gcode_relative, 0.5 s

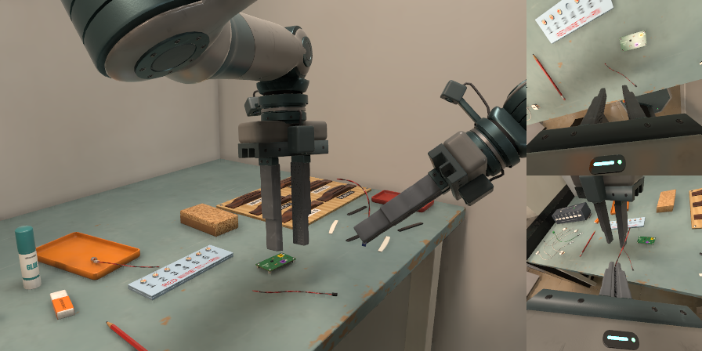R 357 310 921, 27 73 -62, 66 -62 -44, 2. L 420 399 894, -21 3 -98, 37 -92 -10, 39. Camera -168 605 1167, 92 -27 -28, -28 -96 -1

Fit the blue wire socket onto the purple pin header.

T1 G91 G1 X5.6 Y-4.5 Z-8.8 A-13.3 B-15.3 C13.9 S0.3
T2 G91 G1 X46.2 Y10.0 Z-22.8 A-3.0 B-11.7 C-43.4 S50.5
